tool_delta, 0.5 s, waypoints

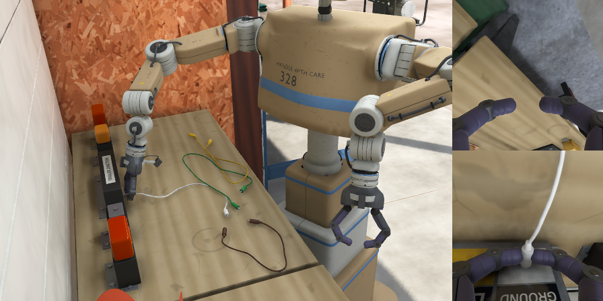R -359 802 1206, -27 94 -20, 34 -10 -93, 6, tips 0 -12 129, 0 11 129. L 253 715 824, -10 95 -29, 95 0 -31, 24, tips 0 21 130, 0 -20 131. Base. Camera 1631, -3 48 88, 100 6 0

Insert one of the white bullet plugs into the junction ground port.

R499501500500499501494t500516489i500476482 L500500500500500500499t500500499i500499500 B500500500
